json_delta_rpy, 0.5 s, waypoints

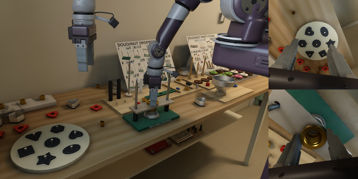R 354 184 92, 0 0 -100, -67 75 0, 53. L 406 480 296, 0 1 -100, -64 77 0, 61. Base. Camera -142 841 480, 63 -68 -38, -72 -69 3

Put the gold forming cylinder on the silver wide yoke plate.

{"right": {"position": {"x": 0.9, "y": -0.9, "z": -2.8}, "rotation": {"roll": 0.1, "pitch": -0.1, "yaw": 0.0}, "grip": 0.48}, "left": {"position": {"x": 0.1, "y": -0.1, "z": 0.1}}, "base": {"forward": 0.2, "left": 0.2, "turn_left": 0.0}}
